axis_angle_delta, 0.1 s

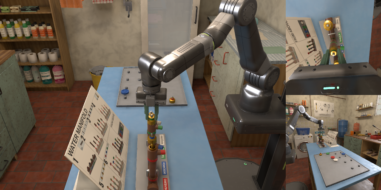R 593 287 207, 0 0 -100, -99 13 0, 24. Base. Camera 602 1077 791, 2 -85 -52, -100 -1 -3

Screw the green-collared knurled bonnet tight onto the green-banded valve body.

position: 0.0 0.1 0.9; rotation: -0.20 0.92 -0.35 0.1; gripper: 3.2
base: 0.0 0.0 0.0
